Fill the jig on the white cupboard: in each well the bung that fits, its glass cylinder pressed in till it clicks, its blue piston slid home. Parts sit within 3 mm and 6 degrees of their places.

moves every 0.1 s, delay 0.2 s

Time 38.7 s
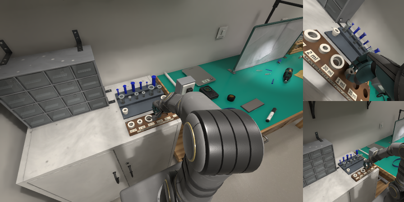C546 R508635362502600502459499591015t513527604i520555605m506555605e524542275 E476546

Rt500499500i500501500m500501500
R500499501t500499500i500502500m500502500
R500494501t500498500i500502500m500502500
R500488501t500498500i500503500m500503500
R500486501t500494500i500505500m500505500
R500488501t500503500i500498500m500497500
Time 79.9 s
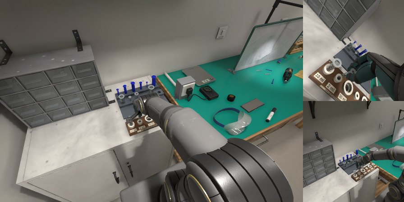C546 R486623353500600507460493591005t513528604i520546605m506547606e524543261 E476546

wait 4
R500500502
Rt500504499m499497498
hold
hold
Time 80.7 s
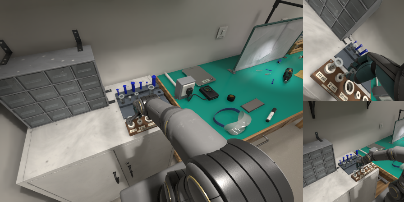C546 R485624352500600507460493591005t513528604i520546605m506547606e524543261 E476546

hold
R500503501500500498500
R499507501500500497500
R499509501
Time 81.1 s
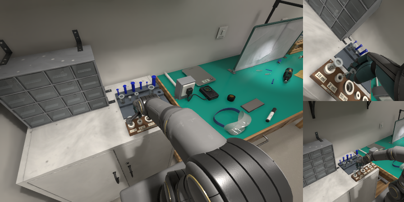C546 R485624353500600507460493591005t513528604i520546605m505547605e524543262 E476546

R499510501
R500509501
R500508501
hold
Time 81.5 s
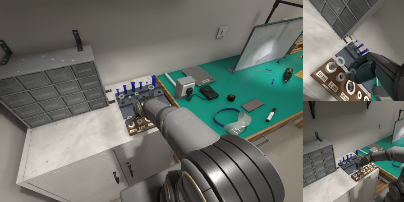C546 R485626353503600507460494591005t513528604i520546605m505547605e523543263 E476546

hold
hold
hold
R501502500
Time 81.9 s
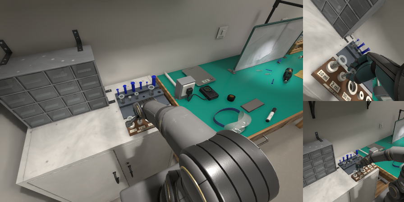C546 R485628353503600507460494591005t513528604i520546605m505547605e522542264 E476546

R501505500
R501506501
R500506501500500501500t500503499i499499500m500498499
R500504501t500501500i500499500m500499500
R500503501t500499500i500501500m500501500
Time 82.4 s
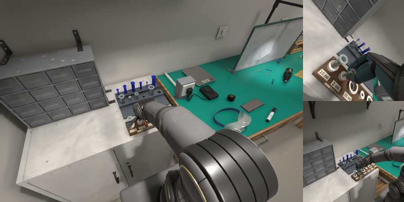C546 R485629352503600507460494591005t513528604i520546605m505547605e522542265 E476546

Rt500499500m500501500
Rt500498500i500502500m500502500
Rt500497500i500503500m500503500
Rt500494500i500508500m500507500
